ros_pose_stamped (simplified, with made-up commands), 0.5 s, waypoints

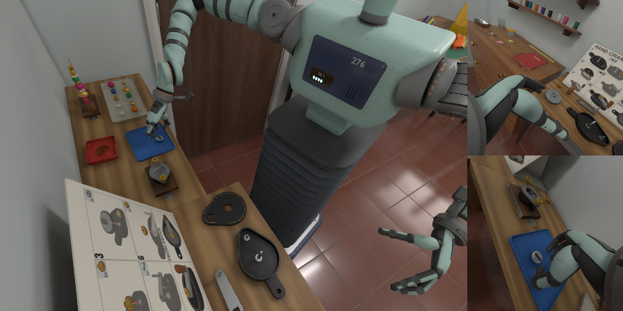R 429 -374 31, 0 0 -100, 98 22 0, 21, tips 13 16 90, 14 63 91, 5 37 62. L 340 322 154, 54 -71 -45, -72 -67 19, 81, tips 13 10 103, 18 -89 104, 3 -89 105. Base. Camera 682 184 601, -50 -42 -76, -71 70 8
right_pose: {position: {x: 0.4288, y: -0.3743, z: 0.0311}, orientation: {x: 0.625, y: 0.780, z: 0.000, w: 0.003}}
right_gripper: {position: 0.0212}
right_thumb: {thumb_x: 0.0134, thumb_y: 0.0159, thumb_z: 0.0904}
right_index: {index_x: 0.0139, index_y: 0.0630, index_z: 0.0910}
right_middle: {middle_x: 0.0052, middle_y: 0.0365, middle_z: 0.0622}
left_pose: {position: {x: 0.3395, y: 0.3222, z: 0.1541}, orientation: {x: 0.799, y: -0.295, z: 0.443, w: 0.280}}
left_gripper: {position: 0.0806}
left_thumb: {thumb_x: 0.0127, thumb_y: 0.0103, thumb_z: 0.1033}
left_index: {index_x: 0.0178, index_y: -0.0890, index_z: 0.1043}
left_middle: {middle_x: 0.0034, middle_y: -0.0895, middle_z: 0.1053}
base: {forward: 0.0000, left: 0.0000, turn_left: 0.000}

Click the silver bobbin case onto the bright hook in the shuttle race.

right_pose: {position: {x: 0.4348, y: -0.3682, z: 0.0226}, orientation: {x: 0.626, y: 0.780, z: 0.000, w: 0.003}}
right_gripper: {position: 0.0211}
right_thumb: {thumb_x: 0.0133, thumb_y: 0.0149, thumb_z: 0.0906}
right_index: {index_x: 0.0139, index_y: 0.0632, index_z: 0.0910}
right_middle: {middle_x: 0.0052, middle_y: 0.0365, middle_z: 0.0621}
left_pose: {position: {x: 0.3394, y: 0.3222, z: 0.1541}, orientation: {x: 0.799, y: -0.295, z: 0.443, w: 0.280}}
